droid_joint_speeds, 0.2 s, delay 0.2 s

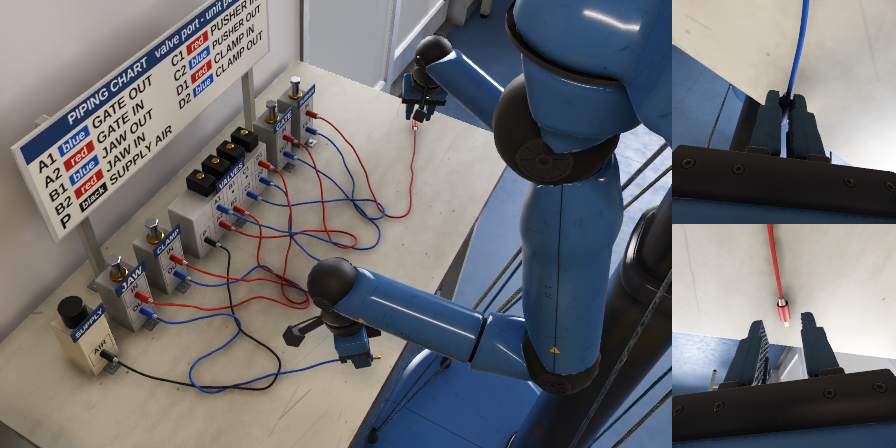R joints 23 -4 100 -13 -81 40, 422 -413 63, 15 -30 -94, 89 46 0, 34. L joints 6 -23 115 7 -104 -150, 243 206 46, -21 -15 -97, 57 -82 0, 12. Torso joints 715. Base. Camera 43 733 1030, 29 -59 -76, -87 -49 4

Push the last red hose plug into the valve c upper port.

[0.01, -0.01, 0.01, 0.00, 0.00, -0.01, 0.64, -0.29, 0.32, -0.05, 0.28, 0.15, 1.93, 0.93, 0.000, 0.000, 0.000, 0.00]
